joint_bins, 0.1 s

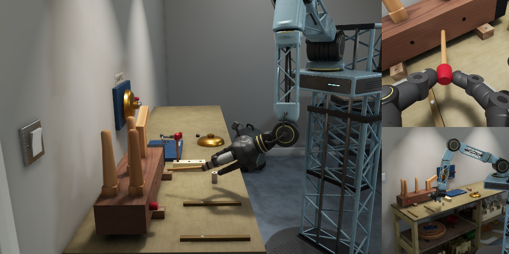R joints -25 62 5 108 -102 64 -84, 738 115 983, 62 -63 -47, -78 -56 -28, 17, tips 0 -22 175, 30 94 176, 0 18 177, -30 95 177. Torso joints 720. Camera 1332 1042 1411, -47 -84 -25, -87 50 -2

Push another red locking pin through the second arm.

123 136 124 125 119 133 119 4 128 128 128 128 128 128 128 128 128 128 128 128 128
